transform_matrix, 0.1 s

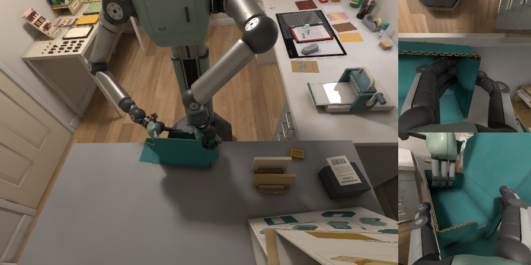R 496 -40 885, 57 81 -13, 80 -51 31, 126, tips 0 -78 144, 23 73 147, 0 74 147, -23 79 144. L 503 134 853, 0 13 -99, 7 99 13, 19, tips 0 17 144, 23 -19 146, 0 -19 146, -23 -20 146. Base. Camera 981 195 1666, -56 -12 -82, -5 99 -11
right matrix: -0.189 0.799 0.570 0.496 0.283 -0.512 0.811 -0.040 0.940 0.315 -0.130 0.885; gripper: 0.126; thumb: 0.000 -0.078 0.144; index: 0.023 0.073 0.147; middle: 0.000 0.074 0.147; ring: -0.023 0.079 0.144
left matrix: -0.998 0.066 0.004 0.503 0.066 0.989 0.132 0.134 0.005 0.132 -0.991 0.853; gripper: 0.019; thumb: 0.000 0.017 0.144; index: 0.023 -0.019 0.146; middle: 0.000 -0.019 0.146; ring: -0.023 -0.020 0.146
base: 0.000 0.000 0.000

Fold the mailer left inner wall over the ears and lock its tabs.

right matrix: -0.176 0.804 0.568 0.496 0.280 -0.512 0.812 -0.040 0.944 0.302 -0.135 0.882; thumb: 0.000 -0.076 0.145; middle: 0.000 0.073 0.147; ring: -0.023 0.076 0.145
left matrix: -0.998 0.064 0.002 0.504 0.063 0.988 0.139 0.136 0.007 0.139 -0.990 0.852; gripper: 0.003; thumb: 0.000 -0.001 0.136; index: 0.023 -0.010 0.143; middle: 0.000 -0.008 0.142; ring: -0.023 -0.009 0.143
